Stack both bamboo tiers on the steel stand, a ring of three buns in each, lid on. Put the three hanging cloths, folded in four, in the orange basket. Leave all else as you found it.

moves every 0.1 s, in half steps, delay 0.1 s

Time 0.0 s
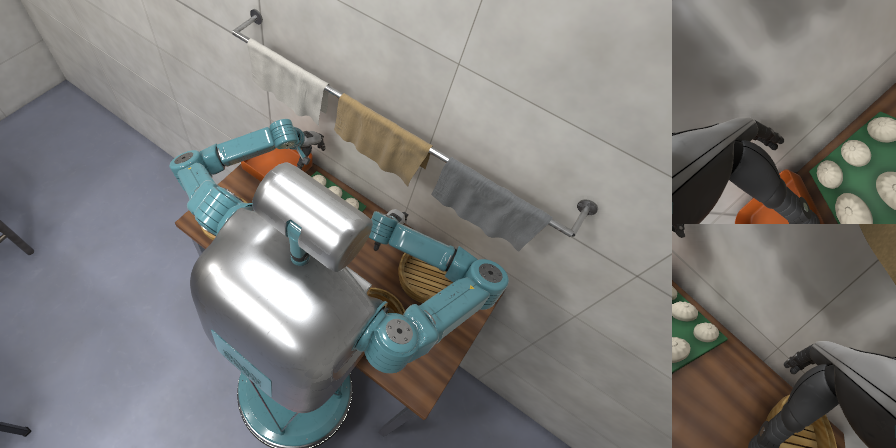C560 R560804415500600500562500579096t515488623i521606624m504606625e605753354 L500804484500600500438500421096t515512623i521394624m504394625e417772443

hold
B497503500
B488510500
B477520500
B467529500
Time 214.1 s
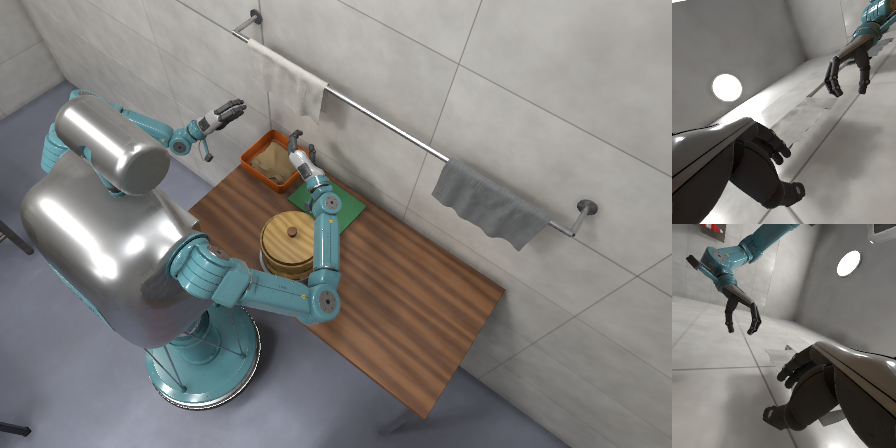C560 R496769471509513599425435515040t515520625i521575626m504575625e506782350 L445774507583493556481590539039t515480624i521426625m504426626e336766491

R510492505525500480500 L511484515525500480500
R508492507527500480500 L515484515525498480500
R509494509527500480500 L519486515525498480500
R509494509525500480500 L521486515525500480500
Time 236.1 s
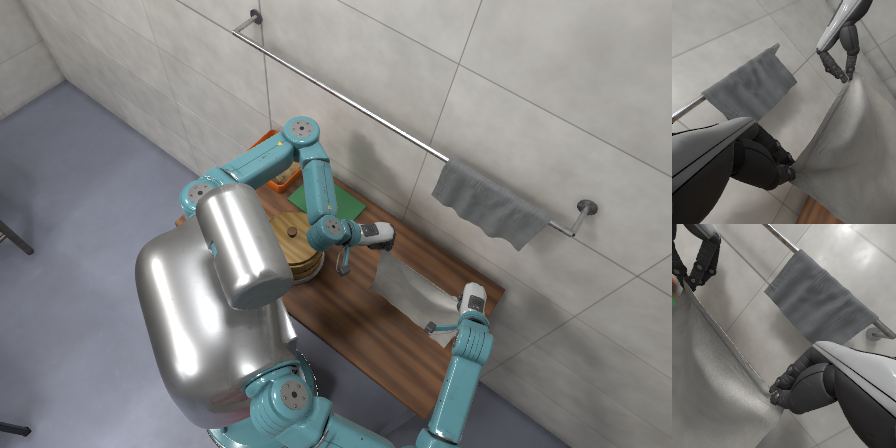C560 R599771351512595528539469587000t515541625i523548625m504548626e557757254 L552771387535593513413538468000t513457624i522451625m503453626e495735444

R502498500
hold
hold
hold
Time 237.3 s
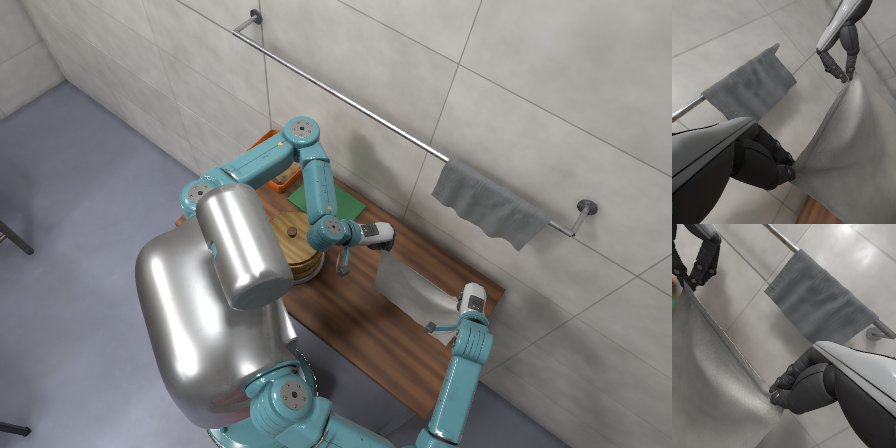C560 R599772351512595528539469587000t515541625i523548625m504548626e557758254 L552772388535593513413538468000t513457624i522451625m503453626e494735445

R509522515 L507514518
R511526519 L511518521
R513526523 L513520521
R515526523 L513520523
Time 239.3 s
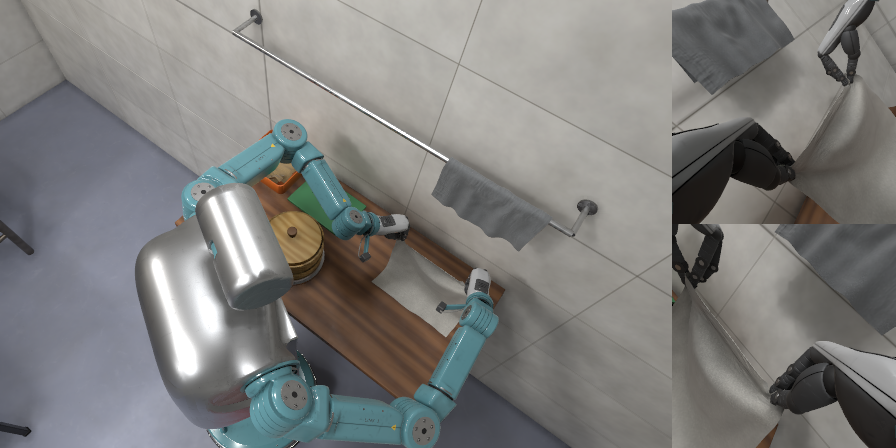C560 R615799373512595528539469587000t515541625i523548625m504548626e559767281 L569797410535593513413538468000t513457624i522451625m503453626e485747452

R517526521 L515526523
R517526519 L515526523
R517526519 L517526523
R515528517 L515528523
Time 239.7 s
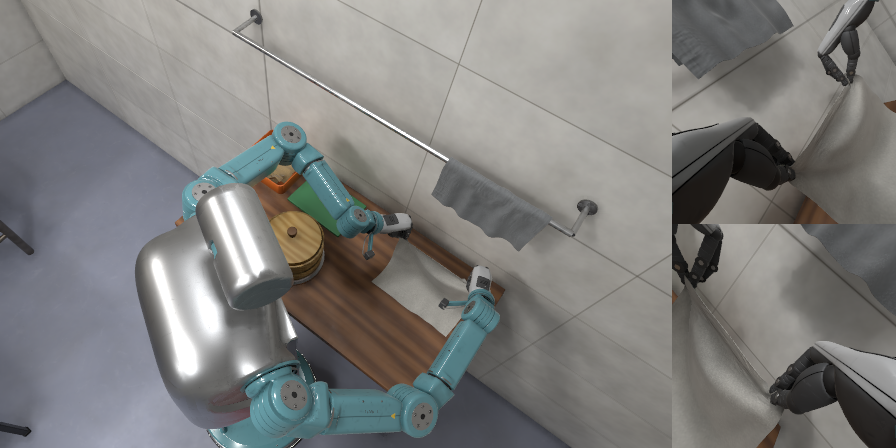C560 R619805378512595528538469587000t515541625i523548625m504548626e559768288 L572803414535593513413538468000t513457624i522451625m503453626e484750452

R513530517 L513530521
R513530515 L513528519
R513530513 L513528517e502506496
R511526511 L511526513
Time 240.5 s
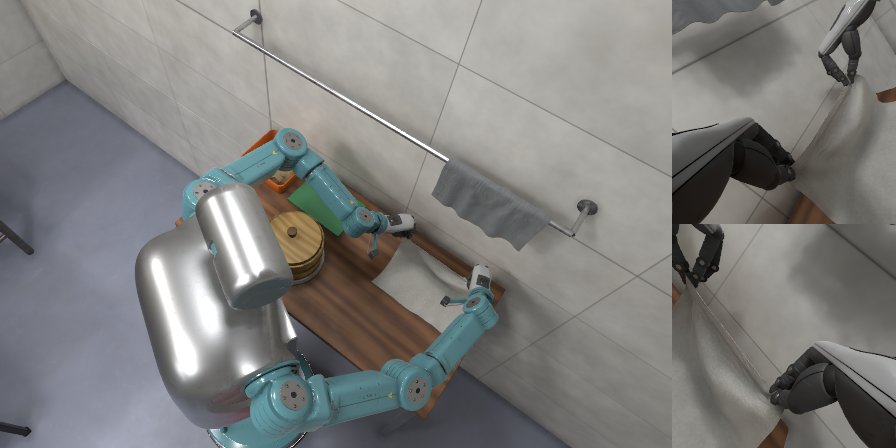C560 R622815383513595528538469587000t515541625i523548625m504548626e557768300 L576813419535593513413538468000t513457624i522451625m503453626e484754450

L500498502
hold
hold
hold
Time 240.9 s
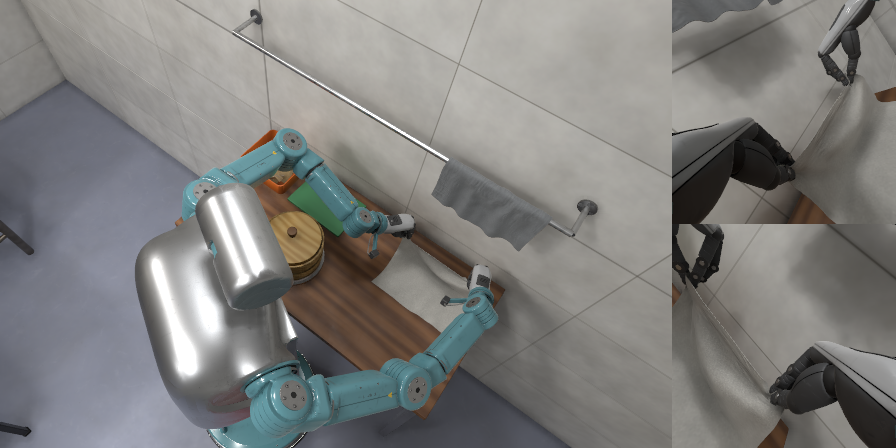C560 R623814383513595528539469587000t515541625i523548625m504548626e557768300 L576812419536593513413538468000t513457624i522451625m503453626e484754450

R496502492498500500500 L496502494500500502500
R491506487 L491506487498500504500
R489508481496500502500 L485510479498500506500
R485512477 L482512475498498506500
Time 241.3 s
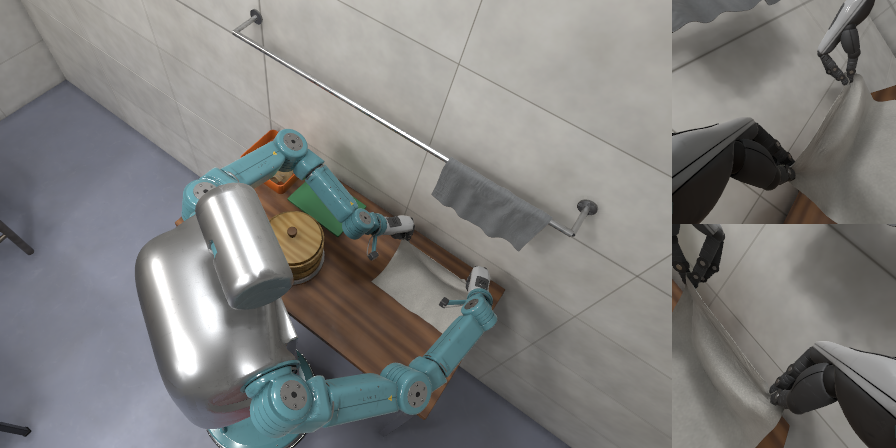C560 R621815380512596527539471587000t515541625i523548625m504548626e557769296 L574814416533594512412535468000t513457624i522451625m503453626e484754450

R484514475496498502500 L482514475498498506500
R484516475496498502500 L482516475496500506500
R485518477494498502500e502504472 L482520475496500508500
R485520477 L482522475496498508500
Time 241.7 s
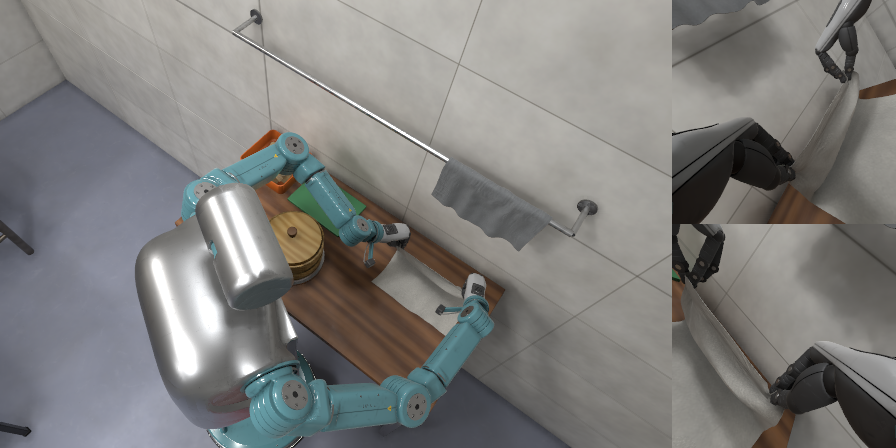C560 R617819375510597524538474589000t515541625i523548625m504548626e557771290 L570818411528595510411530466000t513457624i522451625m503453626e486756448

R487520477496500502500 L485522477498498508500e509506489
R485524477494498502500 L487524479498500506500e509504489
R487524479494498502500 L485526481496500506500
R487524481 L485526481496498508500
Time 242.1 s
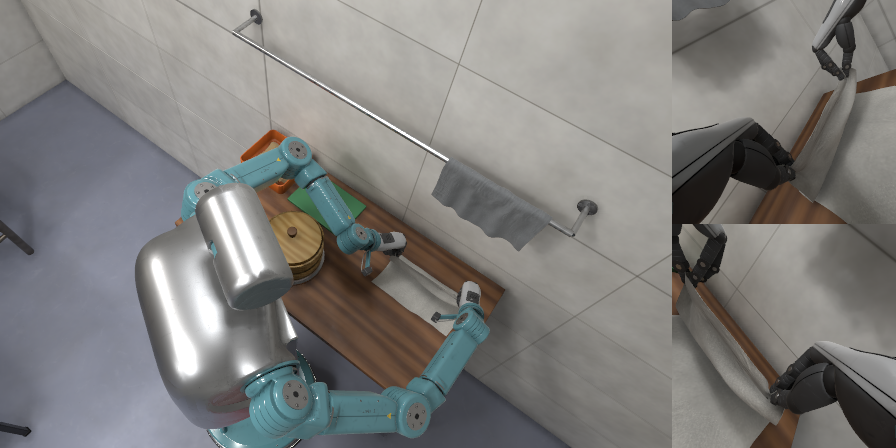C560 R614823371509597521538477590000t515541624i523548625m504548626e556773285 L567822406524597509410526465000t513457624i522451625m503453626e487758446

R487526481496500502500 L485526481498498508500
R487528481494498502500 L487526481498500506500
R489526483494498502500 L487528481496500506500
R489526483494498502500 L485528483496498506500
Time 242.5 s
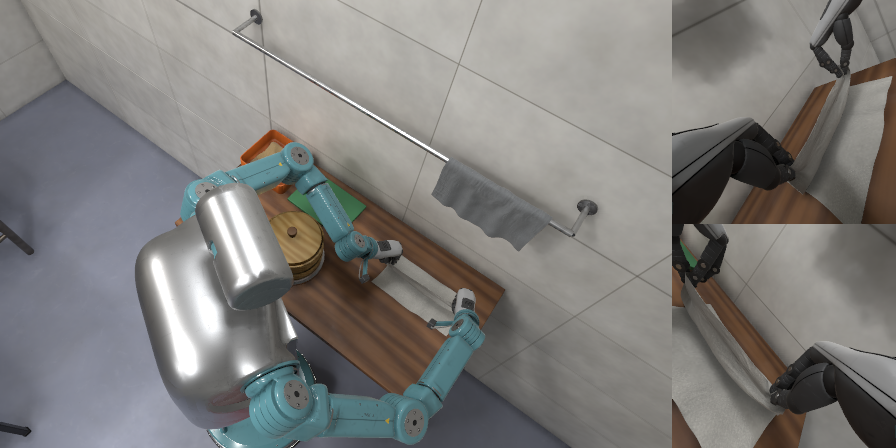C560 R612828367507598519538480591000t515541624i523548625m504548626e555775283 L564828402519598507409520464000t513457624i522451625m503453626e488761443

R487528481 L485528481498498506500
R487526481496500500500 L487526481
R487524483 L487526483
R487522485 L487522487
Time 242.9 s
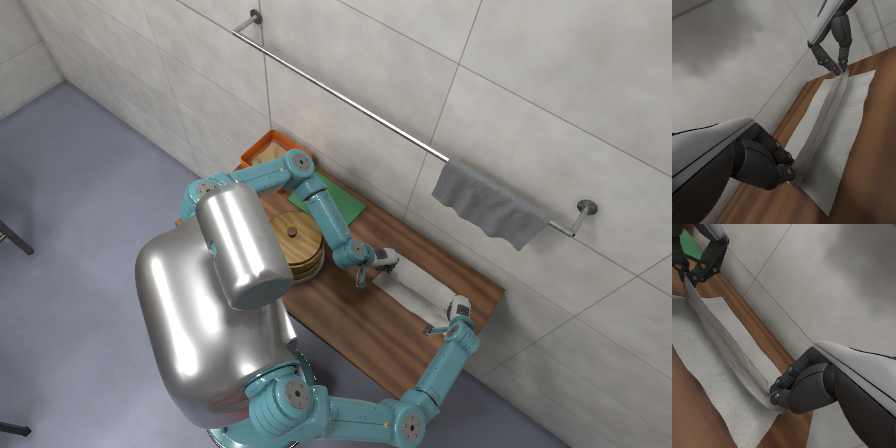C560 R609834363506598516538483591000t515541624i523548625m504548626e553777280 L561834398516598507409518463000t513457624i522451625m503453626e489765441

R491516487 L489518489e502506494
R493512488 L492512493
L496508496
hold
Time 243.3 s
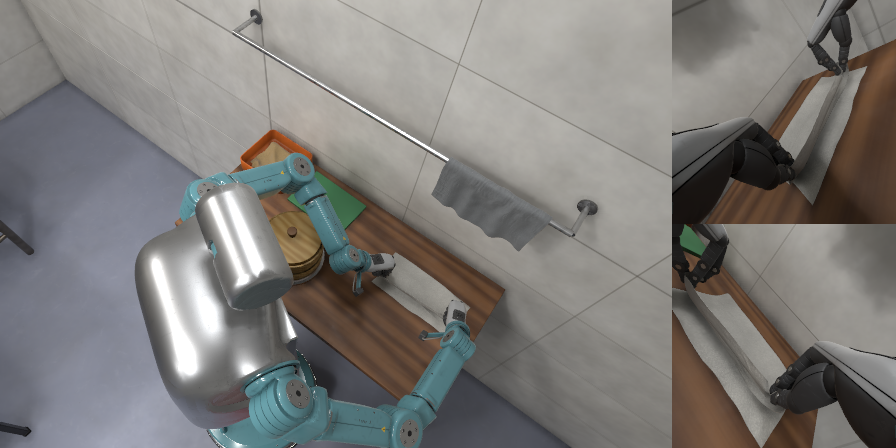C560 R607836361506598516538483591000t515541624i523548625m504548626e552778277 L560836396517598507409518463000t513457624i522451625m503453626e489766440

hold
hold
R500504498 L500502500500500502500
R500506496498498500500 L500504498
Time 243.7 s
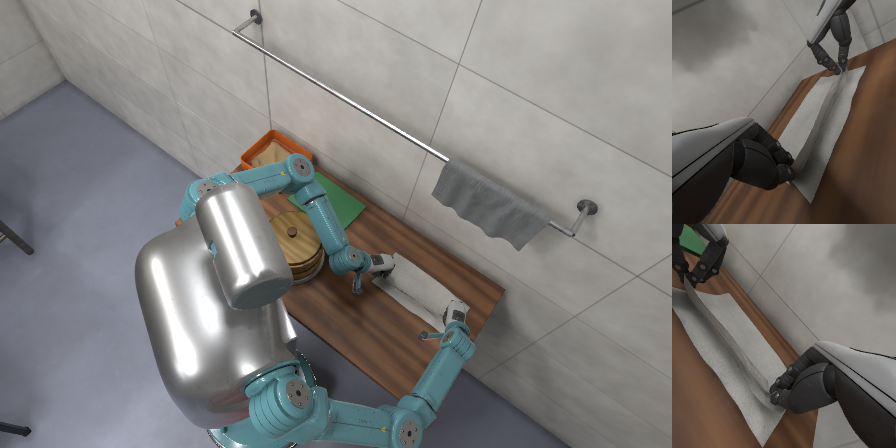C560 R607836361507598516538483591000t515541624i523548625m504548626e552779277 L560837396516598507409518463000t513457624i522451625m503453626e489767439

R498508492 L498506494498500502500
R498508492496500502500 L498510492498500504500
R498510492 L498510492498500504500
R500510494496500500500 L498508494
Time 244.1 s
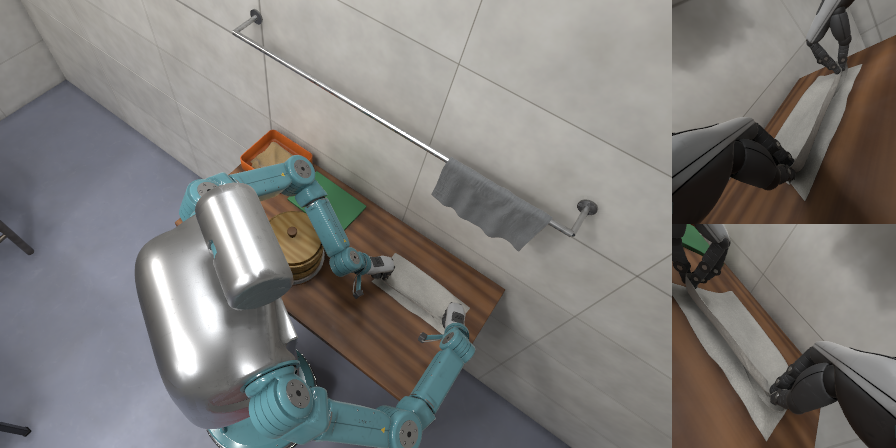C560 R607838360505599514537485591000t515541624i523548625m504548626e552779277 L559838394514599506408515463000t513457624i522451625m503453626e490767438

R500508494 L498506496498500502500
R500506494498500500500 L500506498
R500504496 L500504498
hold
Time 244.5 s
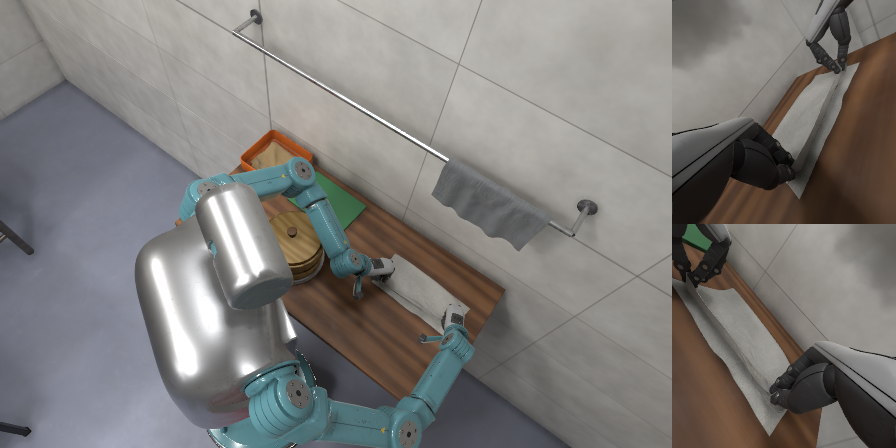C560 R607839359505599513537486592000t515541624i523548625m504548626e552779277 L559839394513599505408514463000t513457624i522451625m503453626e490768437

hold
hold
hold
Rt502518493i497488495m501494496 Lt504485493i498513494m501506496
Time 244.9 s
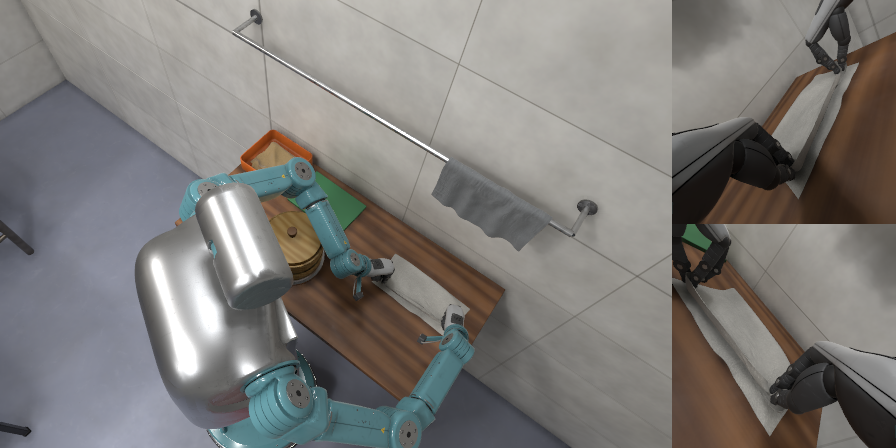C560 R607839359505599513537486592000t515541624i523548625m504548626e552779277 L559839393513599505408514463000t513457624i522451625m503453626e490768437

Rt501509497i498496498m501501498 Lt503494497i499505498m501499498
Rt500498499i499507501m500508499 Lt502504500i499492501m501491500
Rt500494500i498510501m500510500 Lt501508501i498490500m501489500
Rt501494500i499512501m500509500 Lt501509501i498491499m500490500
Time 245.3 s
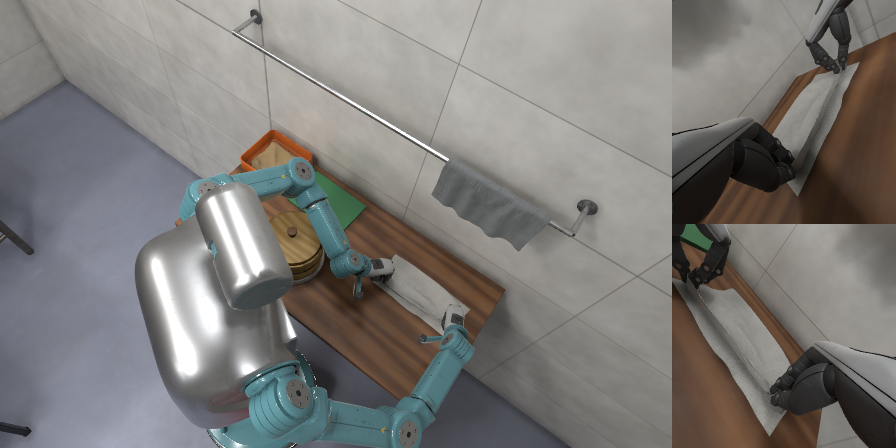C560 R607839359505599513537486592002t515537624i521554626m504556626e552779277 L559840394513599505408514463003t515462624i522444626m504444625e490768438

Ri499511499m500505500 Lt501506501m500495500
Rt500498500i500504499m500501500 Lt500502500i499499500m500499500
Ri500499500
R498500500t500498500i500501500m500502500 Lt500502500i500499500m500498500
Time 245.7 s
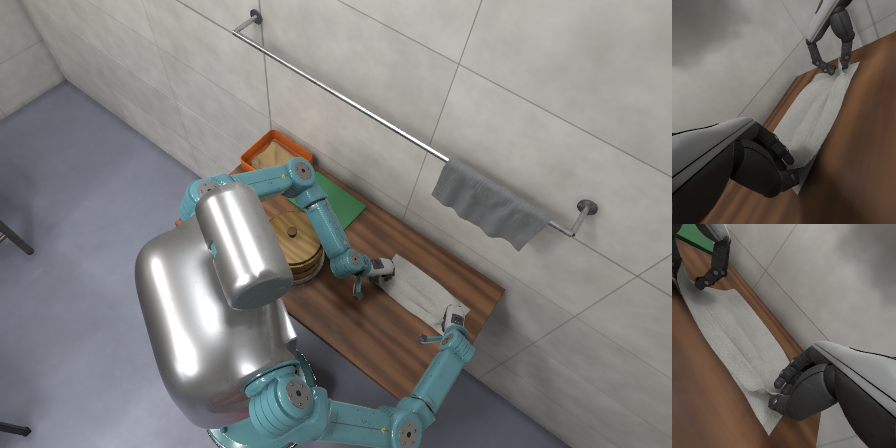C560 R607839359505599513537486592009t515535624i521560626m504559626e552779277 L559839394513599505408514463009t515465624i521441625m504441625e490768438

R498500498i500501500 L498498500
R498500494t500495500i500505500m500505500 L496498498t500505500i500495500m500495500
R498498494m500504500 L494498496
R498498494t500495500i500504500m500505500 L492498496t500505500i500495500m500495500
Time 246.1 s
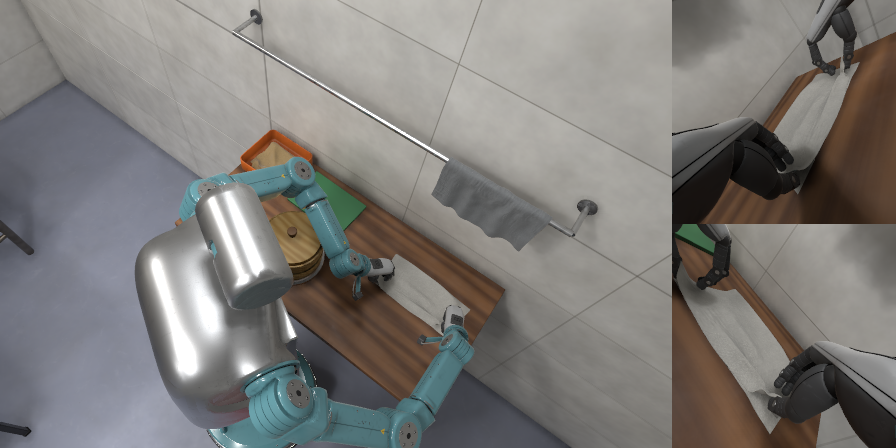C560 R606839358505599513537486592018t515531624i521563626m504563625e551779276 L558839393513599505408514463017t515469624i521437625m504437625e489768438

R498496492i500503500 L492496498
R497494490t500497500i500503500m500503500 L492494498t500503500i500497500m500497500
R497490490 L492490494
R496484494t500498500i500502500m500502500 L494484494t500503500i500498500m500498500
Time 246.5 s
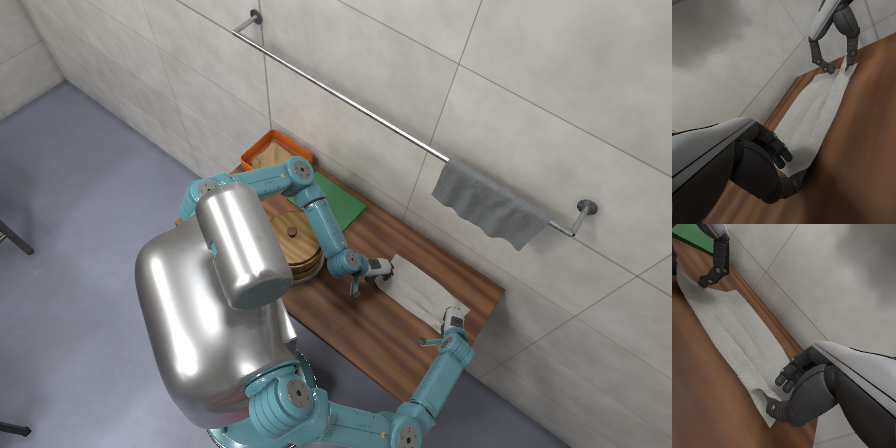C560 R606838356505599513537486592025t515527624i521567626m504567625e551779273 L556838393513599505408514463024t515473624i521433625m504433625e489768439

R498478496t500498500 L496478498
R500472498t500497500i500502500m500502500 L498472500t500503500i500498500m500498500e506482508
R502466502t500498500 L502468502
R502472502 L502474502
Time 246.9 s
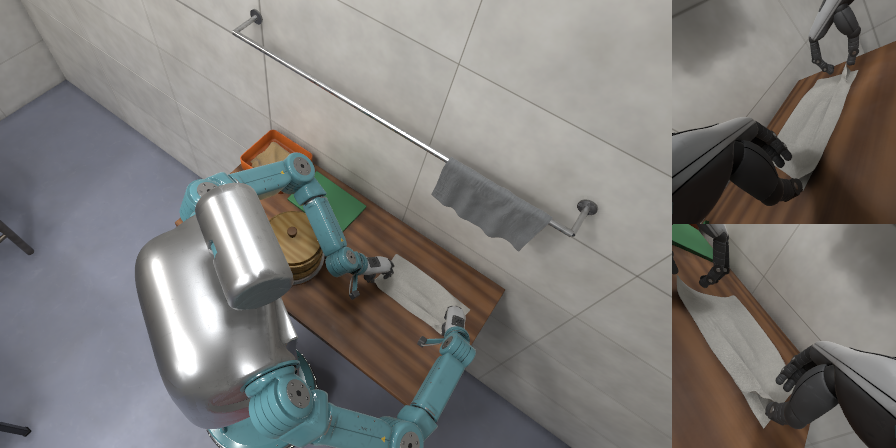C560 R606831356506599513537486592029t515525624i521569626m504569625e552777271 L556831393513599505408514463029t515476624i521431625m504431625e490765440

R500486502 L502486500
L500496500
hold
hold
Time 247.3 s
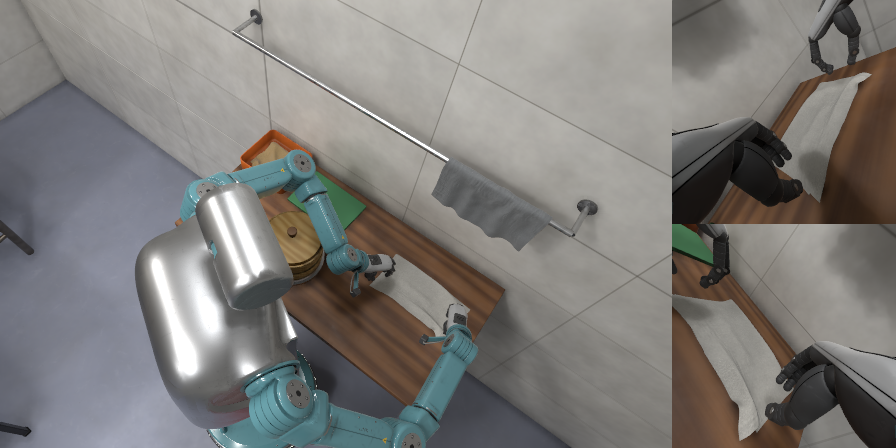C560 R606830356505599513537486592030t515525624i521569626m504569625e553776271 L556830393513599505408514463030t515476624i521431625m504431625e490764441

R492496506500506500500 L504496508500508502500
R485492511498514500500t500499500i500501500m500501500 L509492513500516506500i500499500m500499500
R477490517498520502500 L515488521500524508500
R473488522498524502500m500501500 L518488527499528510500t501501500
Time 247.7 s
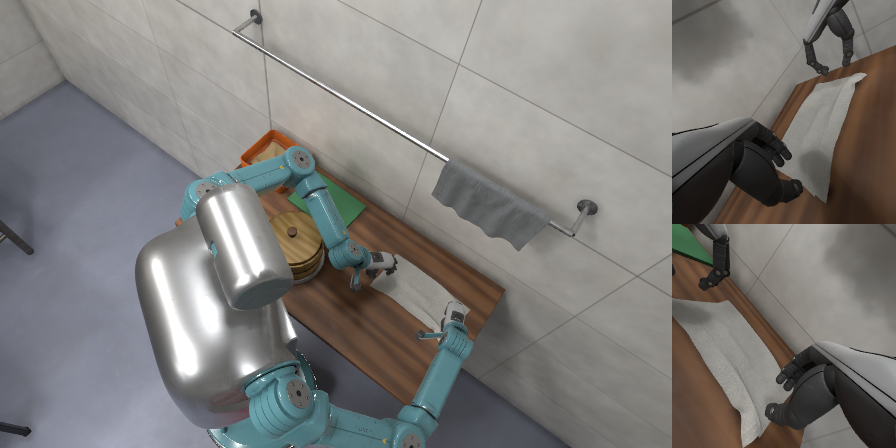C560 R602829359506599511547487587031t515524624i521570626m504570625e552777270 L558828396509599504404510475031t515476624i521430625m504430625e489760444

R470486526498528502500 L518488527499530510500
R470486526498528500500t501499500m500501500 L518488527499532510500i500499500m500499500e497458520
R470490526498528500500e489518519 L519488523499532510500e501456516
R468492528500528500500t500499500i500501500e489518525 L519490523499532510500t500501500e503460510
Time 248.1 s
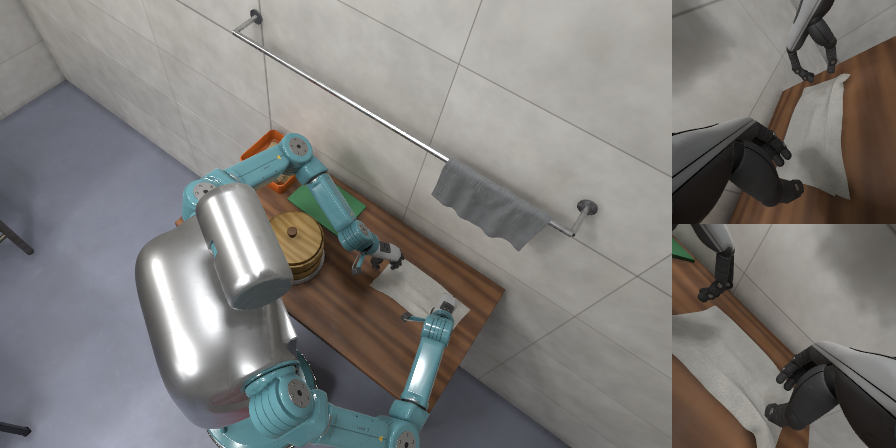C560 R596826363507599509562489578032t515523624i521570626m504571625e550781273 L562826401503600502400503495032t515477624i521429625m504429625e488752448

R468494528500528502500t500499500 L517494521499532510500e504464506
R466496528498528502500t500499500i500501500m500501500 L515496521499532510500i500499500m500499500e508464502
R468498528498530502500i500501500 L517498517498530506500e510472497
R466500528498532502500t500498500i500501500m500501500 L517500515500530504500t500501500i500499500m500499500e512474493
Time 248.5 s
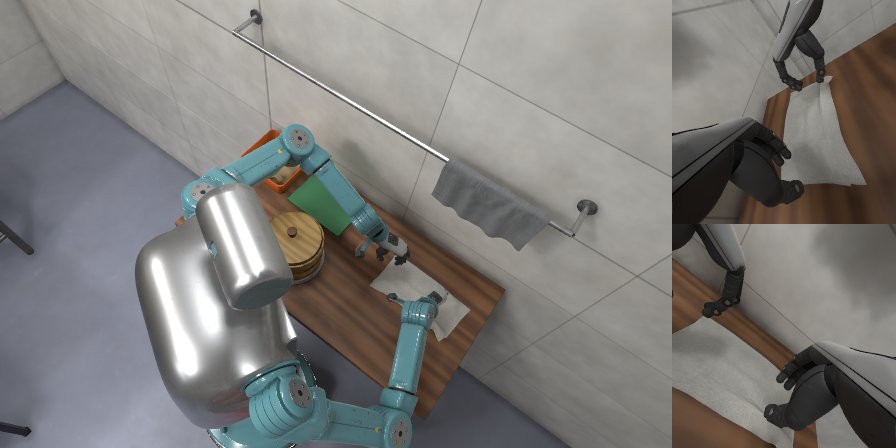C560 R589825369508599507577490563034t515523624i521571626m504572626e547786280 L565826405497600501402497518034t515477624i521429625m504428626e490745448

R466502528498532502500 L515502515500532504500i500499500
R464502530498532502500i500501500m500501500 L515502515500532502500t500502500i500499500m500499500
R464506530498532502500 L515506515502532502500
R464506530498532502500t500499500i500502500m500502500 L515508513502530502500i500499500m500498499
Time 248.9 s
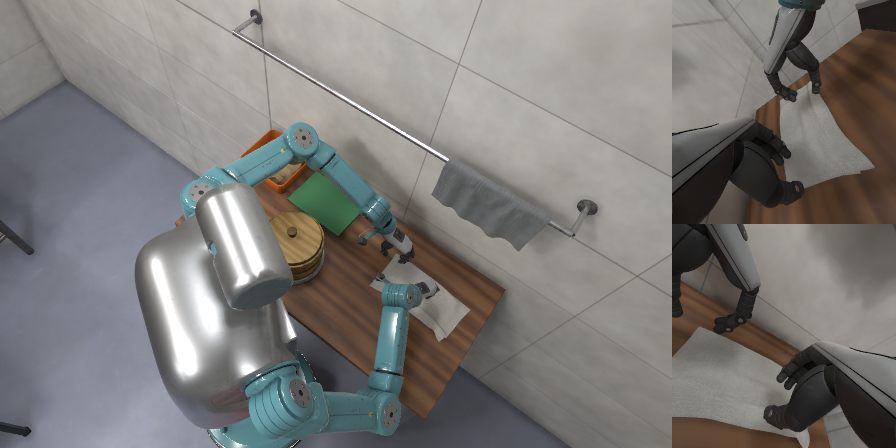C560 R582826375507600504590492543036t515521624i521572626m504572626e542790291 L568826408495600502409495540036t515479624i521428625m504427626e492742446

R464508530498534502500i500501500 L515508509500532502500i500499500m500499499
R462508532498534502500t500498500i500501500 L515510509500532502500t500502500i500498500m500499500
R460508534498532502500i500501500 L513512509502532502500i500499500
R458510537498532504500t500498500i500502500m500501500 L510512507502532500500i500498500m500498500
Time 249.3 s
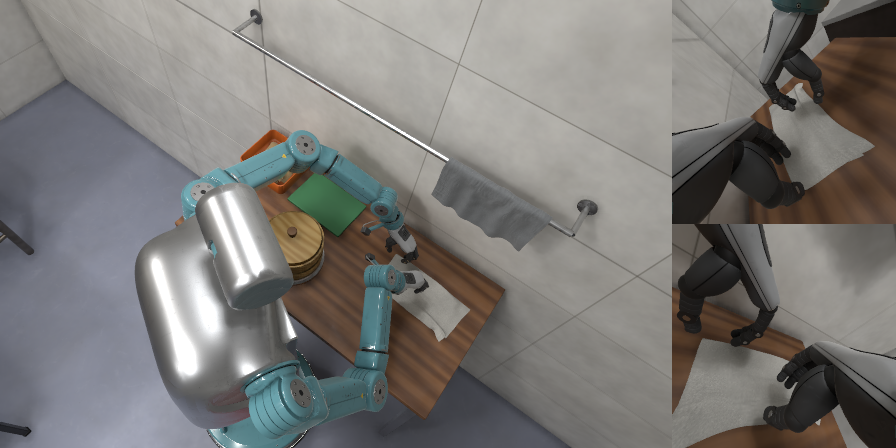C560 R573828383506600501598494516040t515519624i521574626m504574626e535792304 L572828411494600504422493562039t515481624i521426625m504426625e494749443

R456516539500530504500e482490559 L510516503498532496500i500499500
R456524541500526504500m500502500e493478557 L508524506494532494500t500502500i500498500m500498500
R462530540500522504500e495474554 L508530506494530494500i500499500
R466532540500518504500t500499501i500501500e491472555 L506530504494526494500
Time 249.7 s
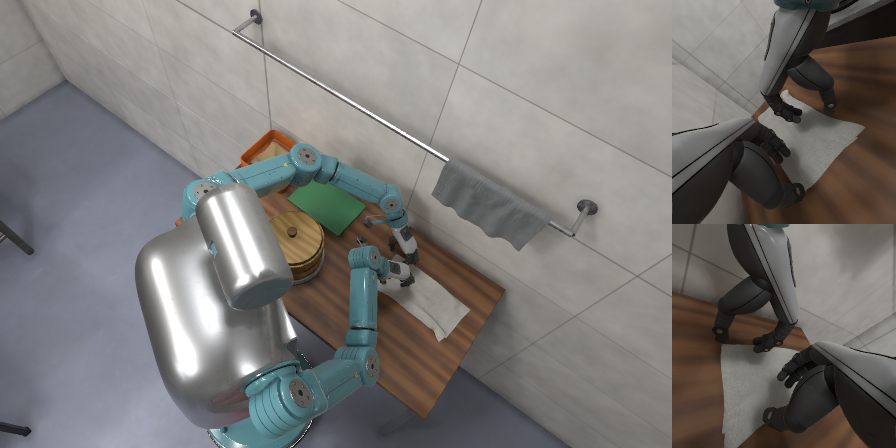C560 R565832390503600500600497499042t515519624i521575626m504576626e532788317 L573833411498600501435498576043t515482624i521424625m504424625e495758438

R472530532500514502500t500499501e491474545 L504526502496520494500
R479522523500510502500t500499500e492480535 L502520500498514496500
R489510513500506502500e497488518 L502512500498508498500
hold
